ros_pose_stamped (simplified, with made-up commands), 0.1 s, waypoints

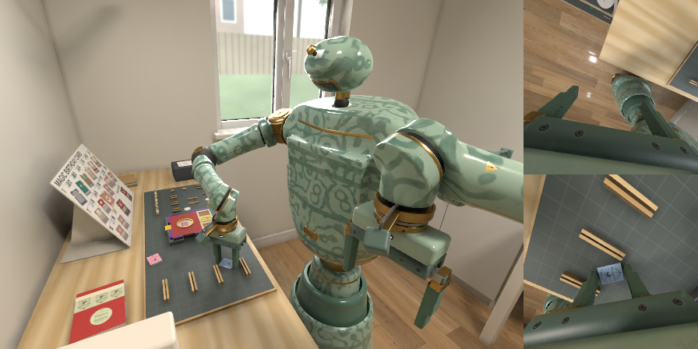R 399 -94 23, 1 0 -100, 55 -83 0, 47. L 336 319 250, -1 0 -100, -1 -100 0, 110. Base. Camera 651 453 555, -52 -76 -39, -83 56 1
right_pose: {position: {x: 0.3993, y: -0.0943, z: 0.0234}, orientation: {x: 0.958, y: 0.288, z: 0.003, w: 0.001}}
right_gripper: {position: 0.0468}
left_pose: {position: {x: 0.3358, y: 0.3195, z: 0.2499}, orientation: {x: 1.000, y: -0.004, z: -0.005, w: 0.002}}
left_gripper: {position: 0.1100}
base: {forward: 0.0000, left: 0.0000, turn_left: 0.000}

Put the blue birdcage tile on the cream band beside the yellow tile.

right_pose: {position: {x: 0.4000, y: -0.0940, z: 0.0246}, orientation: {x: 0.957, y: 0.289, z: -0.001, w: -0.003}}
right_gripper: {position: 0.0438}
left_pose: {position: {x: 0.3361, y: 0.3194, z: 0.2504}, orientation: {x: 1.000, y: 0.000, z: 0.000, w: 0.000}}
base: {forward: -0.0004, left: -0.0004, turn_left: 0.000}
